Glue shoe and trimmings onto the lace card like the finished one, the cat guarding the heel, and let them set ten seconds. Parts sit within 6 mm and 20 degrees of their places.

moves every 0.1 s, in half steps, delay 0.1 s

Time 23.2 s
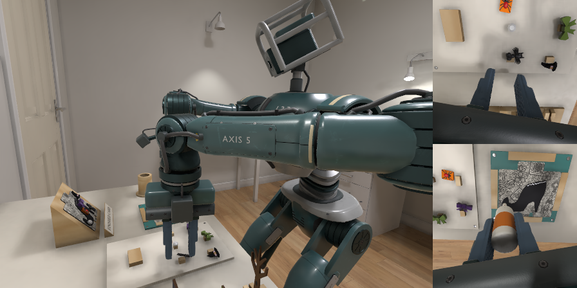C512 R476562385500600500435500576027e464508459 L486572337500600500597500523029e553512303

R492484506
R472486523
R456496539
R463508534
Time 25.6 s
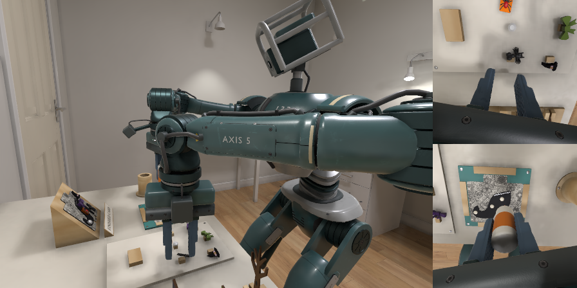C512 R466559398500600500435500576027e462508471 L486572337500600500597500523029e553512303

R513526527e496506529
R503522505
hold
R498494499
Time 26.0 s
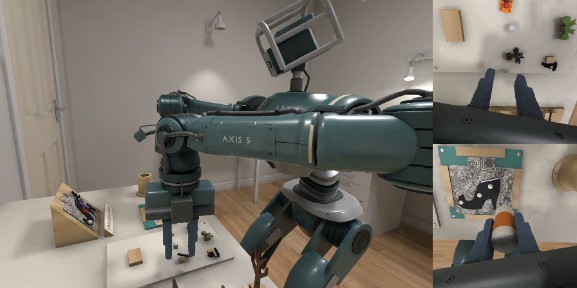C512 R468563404500600500435500576027e461509478 L486572337500600500597500523029e553512303

R490486496
R458486485
R431496472
R442508476
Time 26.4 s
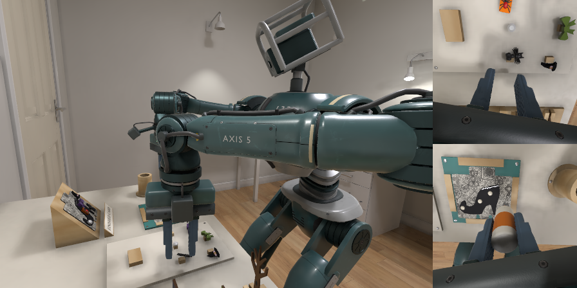C512 R463561402500600500435500576027e461508477 L486572338500600500597500523029e553512303

R472516489 L499500502
R494512498 L493498518
R500502500 L484498534
R500484500 L473500556
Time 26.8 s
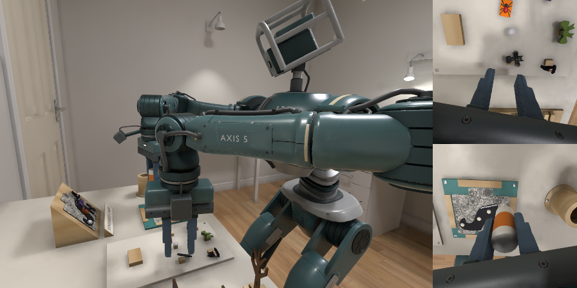C512 R457563399500600500435500576027e461510474 L485572340500600500597500523029e552512304

R499470502 L465500571
R496462510 L463502576e437492533
R496458523500502500500 L467504569e440492536
R493446539 L479514545
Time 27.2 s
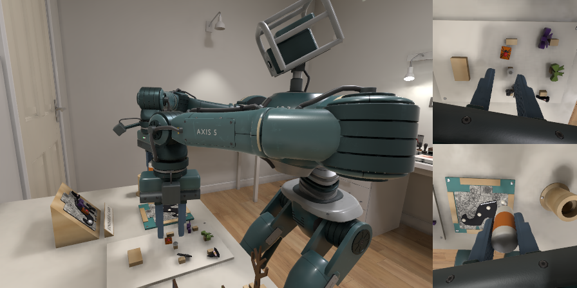C512 R457557401500600500435500576027e461508474 L478573353500600500597500523029e541511309

R488440556 L490524521
R484452573 L497520503
R479470588
R478484592
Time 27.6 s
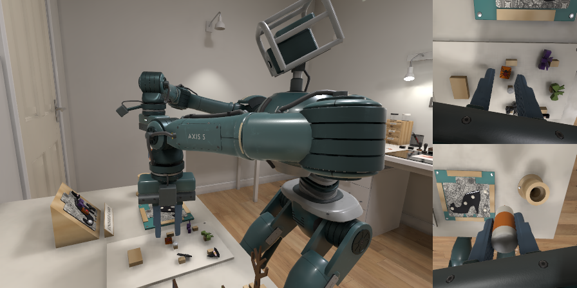C512 R454547413500600499435500576027e461503485 L476576358500600500597500523029e536512312

R482490585e511502579
R486494565e511500557
R489496543e510498540
R494498522
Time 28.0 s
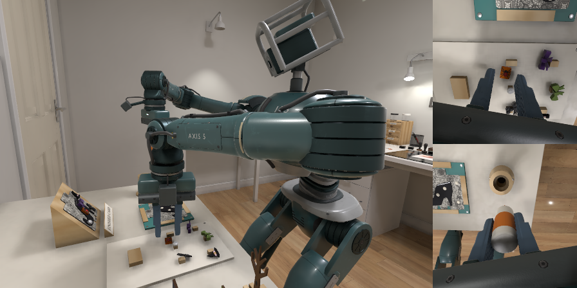C512 R451545429500600499435500576027e463504501 L476576358500600500597500523029e536512312

hold
R500500500
hold
R500500500498500499500
R500500500 L500504500500496500500
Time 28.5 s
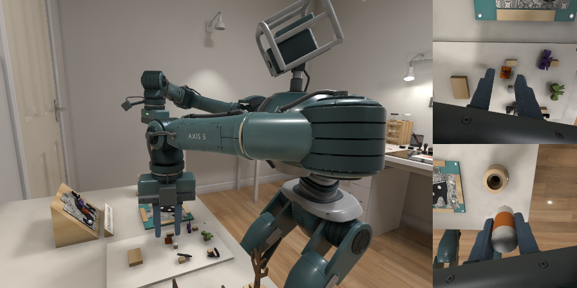C512 R450545431500600500435500576027e464503503 L476576358500600500597500523029e536512312

L500508500500492500500
L502510501500490500500
L502512501500492500500
L502516501500494500500
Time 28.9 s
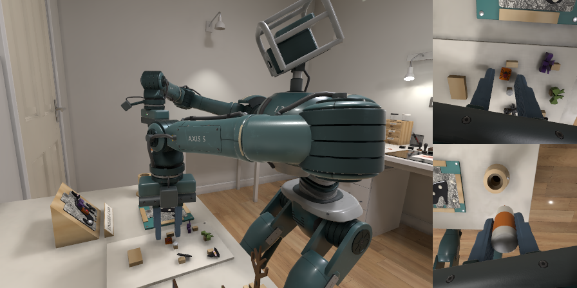C512 R450545431500600499435501576027e464504503 L476577358500600500596500528029e536513312

L500518500
L500512500
hold
hold
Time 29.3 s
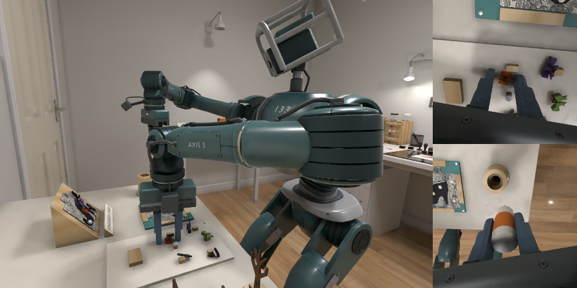C512 R450545431500600499435501576027e464504503 L476580358500600500595500530029e535514312

L501500498500500500491
hold
L500500500
hold
L500500500500500500495
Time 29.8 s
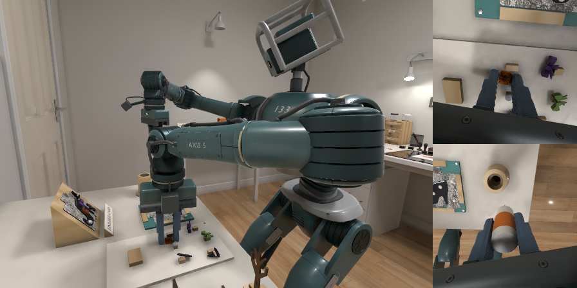C512 R450545431500600499435501576027e464504503 L477580358500600500595500530020e536514312

hold
hold
hold
L500500500500500500497
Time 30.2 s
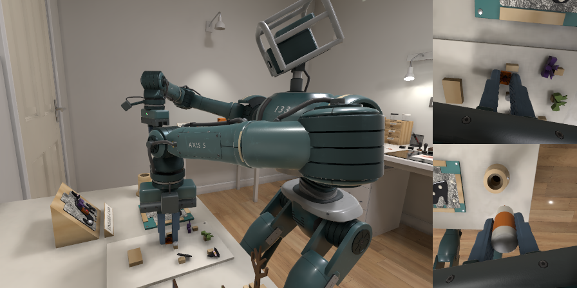C512 R450545431500600499435501576027e464504503 L477580358500600500595500530015e536514312

hold
L500500500500500500496
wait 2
L500478500
L499458504500496500500
L496454523500468500500
L492470543500436500500e472478523
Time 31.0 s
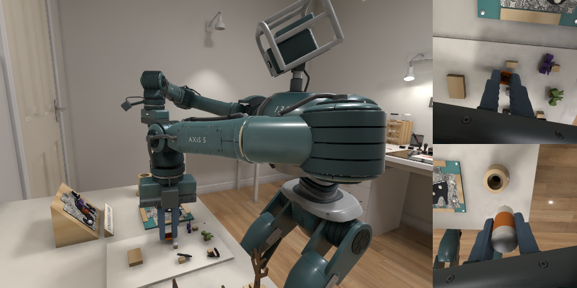C512 R450545431500600499435501576027e464504503 L476576358500600500595500531015e536513312

L487484560500412500500e461480533
L486496568501402498500e457486537
L487500570503396500500e458488540
L487500570502394501500e459488541
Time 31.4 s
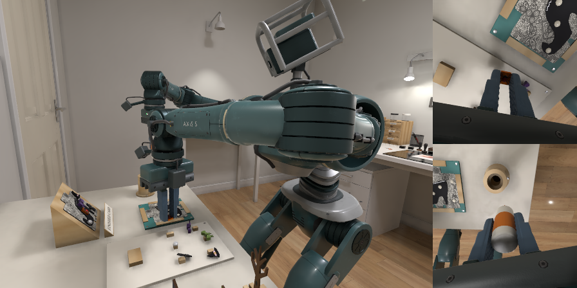C512 R450545431500600499435501576027e464504503 L474572369500600500564500577015e529509318

L488500569502394501500e459490544
L488500569502396501500e461492545
L488504563502404501500e466494542
L488508553503416500500e470494540
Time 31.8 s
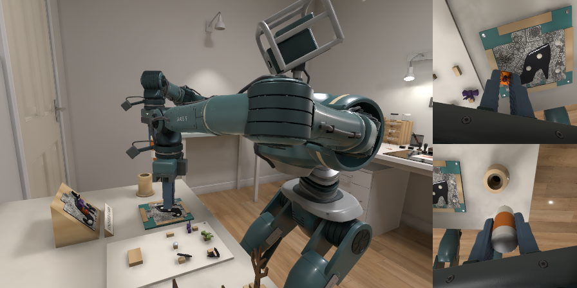C512 R450545431500600499435501576027e464503503 L472572383500600500495500600015e520507327

L492522533501446498500
L497530513
L500524503
hold
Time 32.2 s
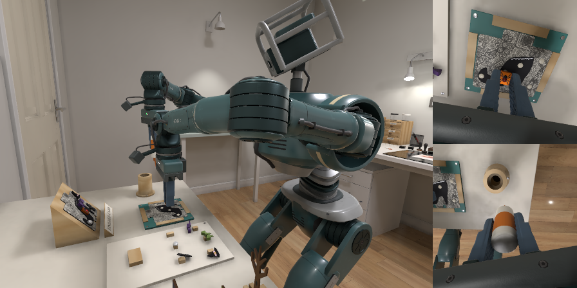C512 R450545431500600499435501576027e464504503 L470576391500600500456500590015e516507333

hold
hold
L501510498
L503518500
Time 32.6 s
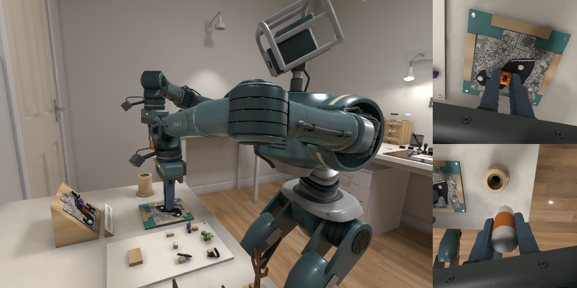C512 R450545431500600499435501576027e464504503 L470577391500600500456500590015e515508333

hold
L502504501499500502510
L500500500499500502507
L500500500500500500500
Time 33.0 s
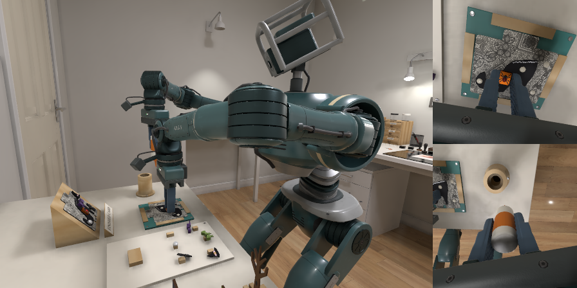C512 R450545431500600499435501576027e464504503 L470579391500600499456500590021e515509333

hold
hold
hold
R489500485 L500480500
R476500469 L504462495500494500503
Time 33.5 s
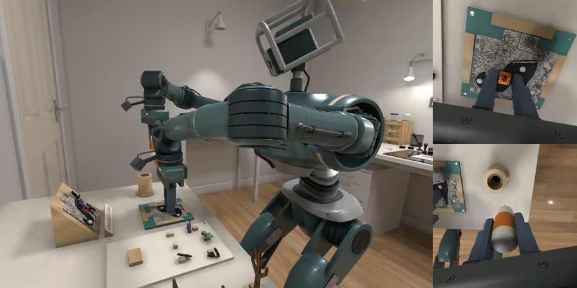C512 R450545431500600499435501576027e464504503 L470579391500600500456500590022e515509333

R467506458 L521462470500470500500
R467514458 L540476442500442500500
R478530470 L552488421500422500500e563480433
R492544488 L556496416502416501505e573484431
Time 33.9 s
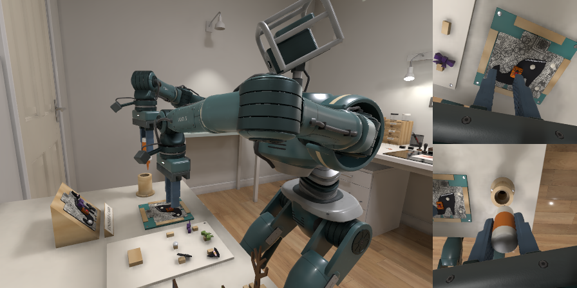C512 R444546424501600499435501576027e462504495 L474573385500600499439500579025e520506327

R498548499 L559500413501412498500e579490433
R500544500 L559500413501412498503e582498439
R500534500 L559500413500412500500e588498444
R502528501 L560502415500414500500
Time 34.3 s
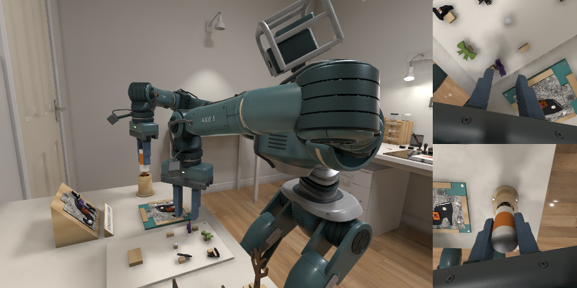C512 R443555422500600499435501576027e461508494 L486572368500600500404500529033e537503313

R500524500 L558500418500416500500
R500520500 L550500427501424498500
R500514500 L534508448501446498500
L521516470498470499503
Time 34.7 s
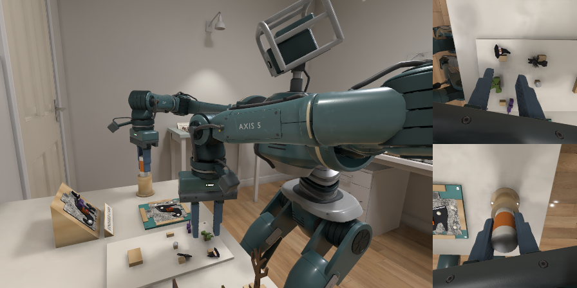C512 R443560422500600499435501576027e461511495 L498572351500600500404500471033e556505304

L508512488498488499500
L503506497
hold
hold
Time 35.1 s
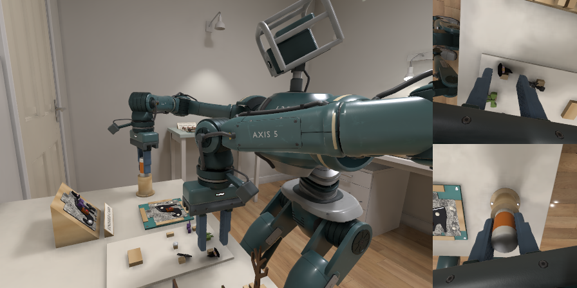C512 R443561422500600499435501576027e461511495 L501574347500600500409500458036e560507302

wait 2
R500500500500500500519 L498510499500498500500
L498522499500496500500
L498528499500496500500
R500496500 L500524500500496500492
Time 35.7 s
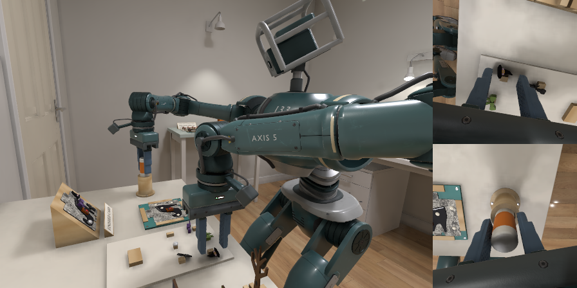C512 R443561422500600499435501576039e461511495 L501577347500600500410500457036e559508302

R500478500 L500514500
R500454500 L500504500500500500490
R500430506 Le499492502
R504418517500500500515 L500500500500500500493
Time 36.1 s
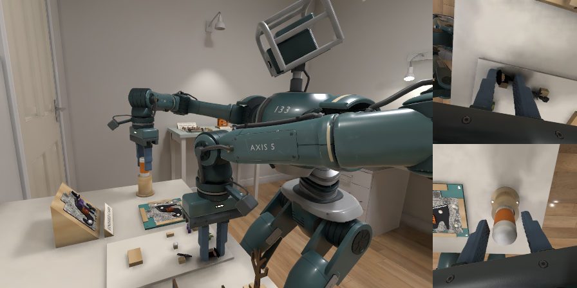C512 R443557422500600499435501576046e461509494 L501580347500600500411500455024e559509302

R513430546
R524454576500500500528
R527470594
R527478592501500498516e530496584
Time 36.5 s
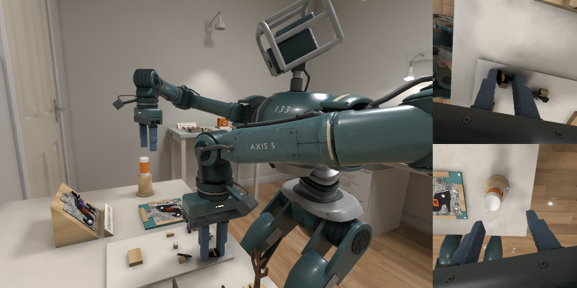C512 R446543431500600499435501576064e464504502 L501580347500600500411500455024e559508302

R522484572
R515490550
R507494525
hold
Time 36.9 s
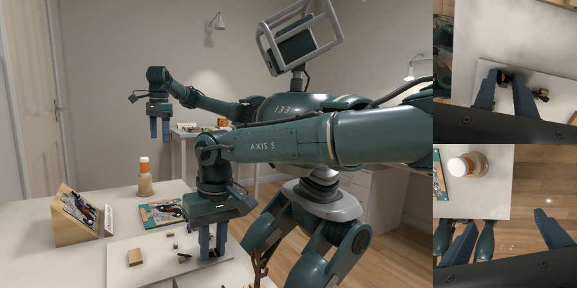C512 R450539446500600499435501576080e469504516 L501580347500600500411500455024e559508302

hold
hold
L500476500
L495456506
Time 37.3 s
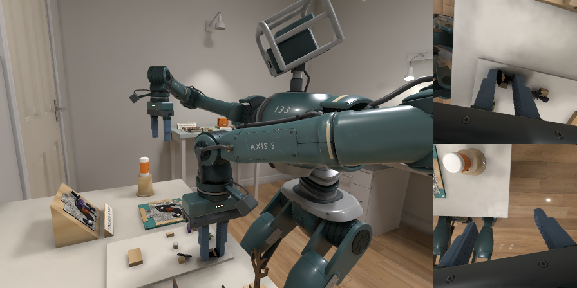C512 R451539447501600499435501576080e469504517 L501580347501600500411501455024e559508302

L474456533500502500500
L449470562500504500500
L434486580500504500500e403474545
L428494586502506501500
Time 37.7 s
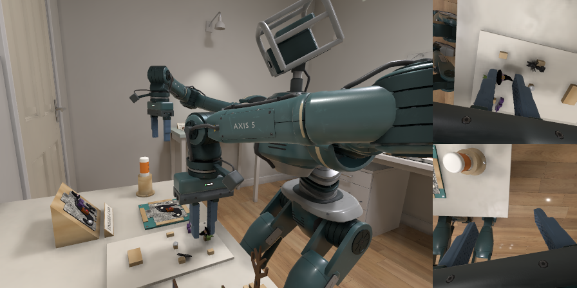C512 R451539447501600499435501576080e469504517 L494572355500600500410500457024e552504305

L427500588
L427500588502504501500
L427500588500506500500
L426500589e419496581
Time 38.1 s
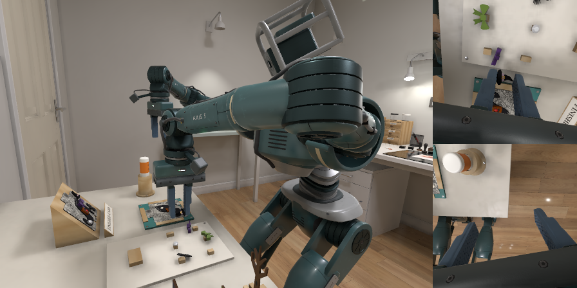C512 R451539447501600500435501576080e469503517 L479572373501600500408501460024e531502318

L427500588500504500500
L428500586500506503500
L434504580
L443510569502504501500
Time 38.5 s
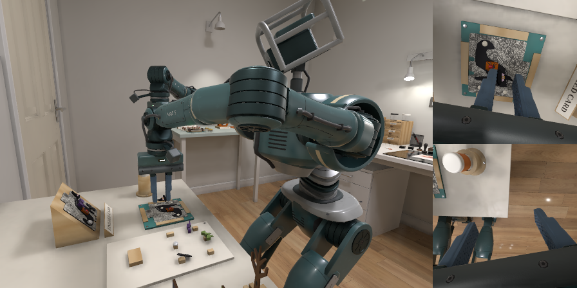C512 R451539447501600499435501576080e469504517 L463572391500600500407500463024e515503335

L465524541
L484534515
L496526499
hold
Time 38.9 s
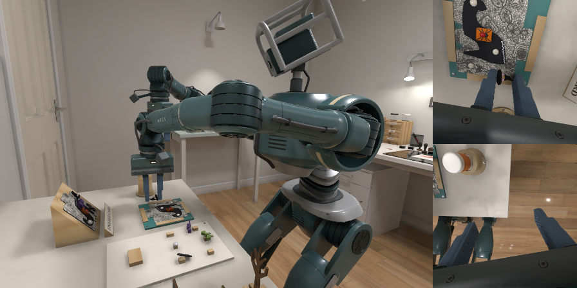C512 R451539447501600499435501576080e469504517 L457577399500600500407500464024e509507346

L501500498
hold
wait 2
L498508499
L500516497
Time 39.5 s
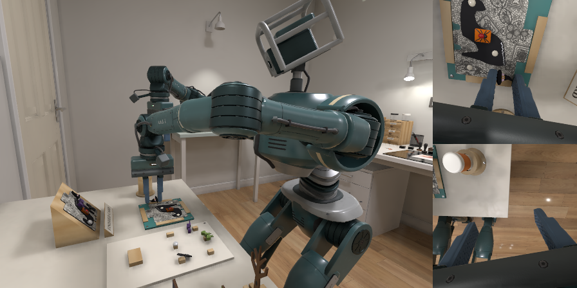C512 R451539447501600499435501576080e469504517 L457577399500600500407500464024e509508345

L500516497
L500506500500500500510
L500500500500502500507
hold
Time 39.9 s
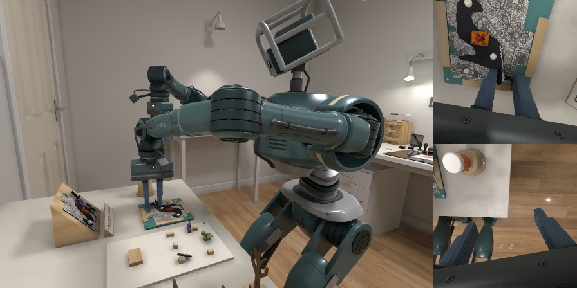C512 R451539447501600499435501576080e469504517 L457580398500600500407500464027e508509345

L500500500500500500500
hold
hold
L500478500e504484498
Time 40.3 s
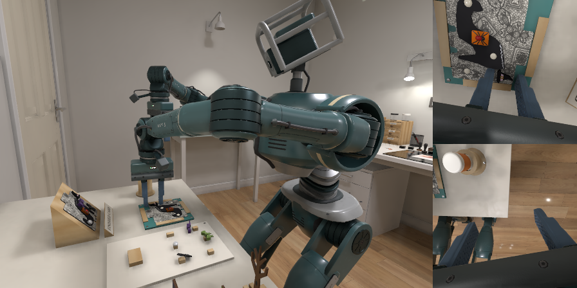C512 R451539447501600499435501576080e469504517 L457579398500600500406500465031e508509345

L504460493e507472495
L520460465491498498503
L539476431484496494504
L549488410481494491500
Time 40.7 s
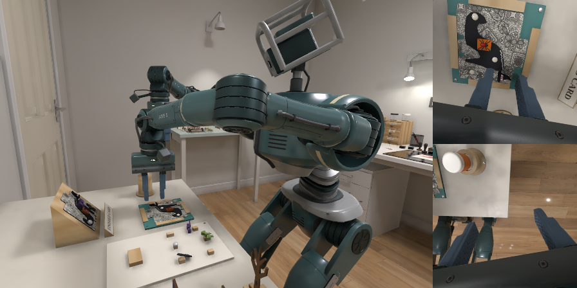C512 R451539447501600499435501576080e469504517 L460573394501600496407500464035e510505344

L554496401481494491500e539478446
L555500400481494491500e540480447
L555498400479494490504e542480452
L555498400479494490500e542484454
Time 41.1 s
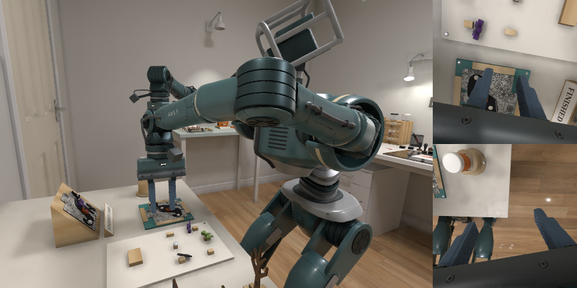C512 R451539447501600499435501576080e469504517 L471572373507598483408500460038e518500333

L554500401479494490500e542488457
L551498407481494491500e542490460
L548500414481494491500e537494466
L536506436487496494500e527500475
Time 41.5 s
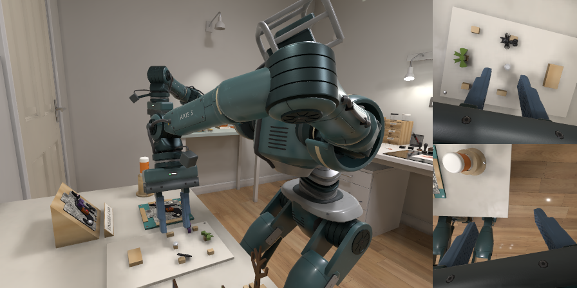C512 R451539447501600499435501576080e469504517 L482572353514594470410500456039e527497323

L521512460493498496500e517502483
L510508482
L502504494498500499500
hold
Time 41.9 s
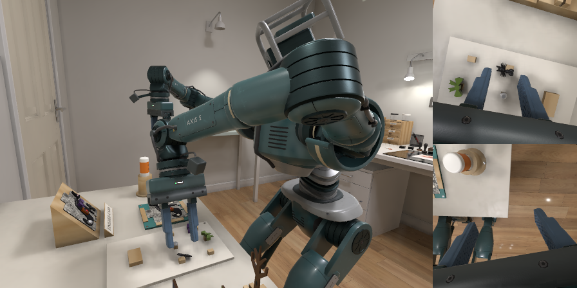C512 R451539447501600499435501576080e469503517 L486573346517593466411500455039e531497319

hold
L501512496500502500500
L504524490502504501500
L505530488
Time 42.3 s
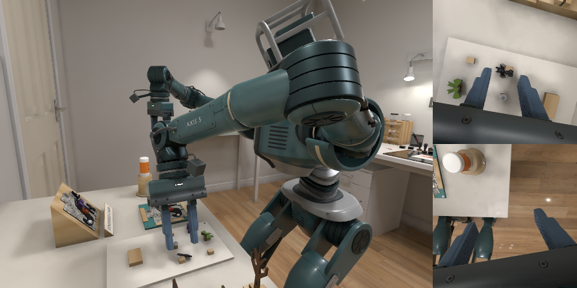C512 R451539447501600499435501576080e469503517 L486575345517592466410500456039e531498319

L504526490
L502516494
hold
L500500500
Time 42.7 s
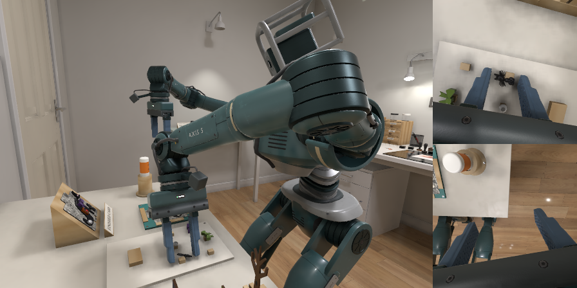C512 R451539447501600499435501576080e469503517 L487579344516593466410500456039e532501318

L500500500500500500494
hold
hold
hold
L500500500500500500495
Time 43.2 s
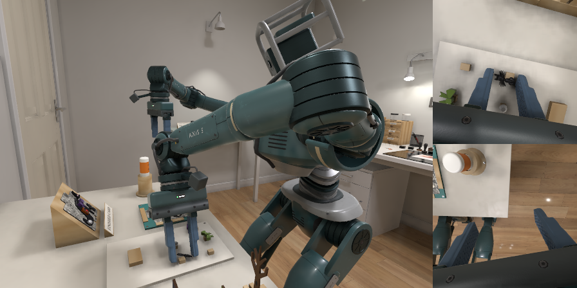C512 R451539447501600499435501576080e469503517 L487579344516593466410500457033e532501318

hold
hold
hold
L500500500500500500495
hold
